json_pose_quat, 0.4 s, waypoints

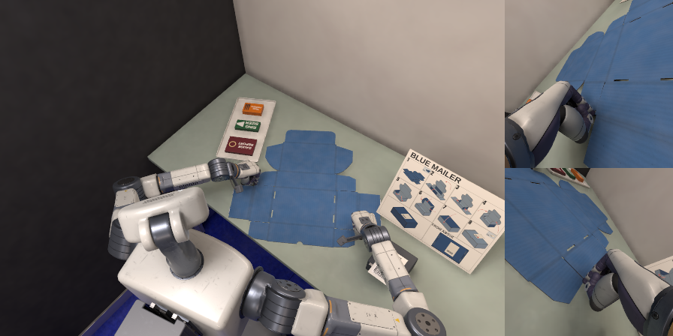R 522 -294 13, 9 5 -99, 85 52 11, 0, tips 21 44 81, 17 47 124, 6 44 74, -10 40 66, -22 39 60. L 573 141 13, 9 -5 -99, -85 52 -10, 0, tips 21 -44 80, 17 -47 124, 6 -43 75, -10 -40 66, -22 -39 60. Base. Camera -153 -382 1352, 48 34 -81, 43 -89 -12
{"right": {"position": [0.522, -0.294, 0.013], "rotation": [0.027, 0.487, 0.872, 0.046], "gripper": 0.000, "thumb": [0.021, 0.044, 0.081], "index": [0.017, 0.047, 0.124], "middle": [0.006, 0.044, 0.074], "ring": [-0.010, 0.040, 0.066], "little": [-0.022, 0.039, 0.060]}, "left": {"position": [0.573, 0.141, 0.013], "rotation": [0.028, -0.490, 0.870, -0.044], "gripper": 0.000, "thumb": [0.021, -0.044, 0.080], "index": [0.017, -0.047, 0.124], "middle": [0.006, -0.043, 0.075], "ring": [-0.010, -0.040, 0.066], "little": [-0.022, -0.039, 0.060]}, "base": [0.000, 0.000, 0.000]}

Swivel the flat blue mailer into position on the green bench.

{"right": {"position": [0.522, -0.292, 0.011], "rotation": [0.026, 0.487, 0.872, 0.046], "thumb": [0.022, 0.045, 0.081], "index": [0.016, 0.051, 0.125], "middle": [0.006, 0.044, 0.075], "little": [-0.022, 0.038, 0.060]}, "left": {"position": [0.577, 0.139, 0.011], "index": [0.016, -0.054, 0.126], "ring": [-0.010, -0.040, 0.067], "little": [-0.022, -0.039, 0.061]}, "base": [0.000, 0.000, 0.001]}
